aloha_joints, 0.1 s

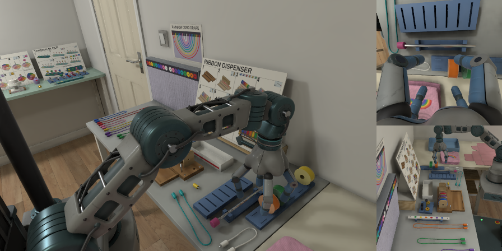R joints 97 -102 48 54 6 83 32, 519 -136 93, -9 -2 -100, 83 -55 -7, 97, tips 0 -58 157, 58 0 158, 0 58 157, -58 0 157. Torso joints 497. Base. Camera 157 -544 605, 33 82 -46, 91 -41 -9
[1.700, -1.780, 0.833, 0.948, 0.100, 1.454, 0.561, 0.61, 0.000, -0.058, 0.157, 0.058, 0.000, 0.158, 0.000, 0.058, 0.157, -0.058, 0.000, 0.157, 0.497, 0.000, 0.000, 0.000]

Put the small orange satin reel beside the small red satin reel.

[1.707, -1.783, 0.866, 0.959, 0.075, 1.420, 0.581, 0.61, 0.000, -0.058, 0.157, 0.058, 0.000, 0.158, 0.000, 0.059, 0.158, -0.058, 0.000, 0.157, 0.497, 0.000, 0.000, 0.000]
